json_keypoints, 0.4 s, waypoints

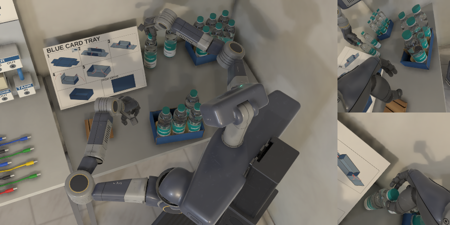R 674 -390 208, 0 0 -100, 89 -46 0, 37, tips 15 21 125, 24 73 126, 6 73 125, -10 40 66, -21 39 60. L 461 0 193, 0 0 -100, -8 100 0, 42, tips 15 -18 125, 24 -75 126, 7 -75 126, -10 -40 66, -22 -39 60. Base. Camera -149 672 1635, 29 -46 -84, -78 -62 7
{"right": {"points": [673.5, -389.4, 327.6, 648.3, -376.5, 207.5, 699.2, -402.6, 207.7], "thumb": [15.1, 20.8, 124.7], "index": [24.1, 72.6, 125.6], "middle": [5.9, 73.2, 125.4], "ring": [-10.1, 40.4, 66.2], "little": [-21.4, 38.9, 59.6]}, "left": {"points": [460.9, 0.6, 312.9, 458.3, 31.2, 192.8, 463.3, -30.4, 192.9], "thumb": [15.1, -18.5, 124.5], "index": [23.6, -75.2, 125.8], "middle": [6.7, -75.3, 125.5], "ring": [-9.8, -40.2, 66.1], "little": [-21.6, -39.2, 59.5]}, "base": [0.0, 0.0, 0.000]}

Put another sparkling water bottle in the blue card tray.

{"right": {"points": [673.4, -389.5, 327.9, 653.1, -379.1, 207.8, 694.3, -400.2, 207.9], "thumb": [15.1, 23.1, 123.8], "index": [24.1, 63.2, 125.6], "middle": [5.9, 65.0, 125.4], "ring": [-10.2, 40.1, 65.7], "little": [-20.8, 39.5, 59.8]}, "left": {"points": [461.0, 0.5, 312.8, 458.5, 31.1, 192.8, 463.5, -30.7, 192.9], "thumb": [15.3, -17.8, 124.5], "index": [23.5, -75.3, 125.8], "middle": [6.6, -75.8, 125.6], "ring": [-9.8, -40.3, 66.2], "little": [-20.9, -39.2, 58.7]}, "base": [0.0, 0.1, 0.000]}
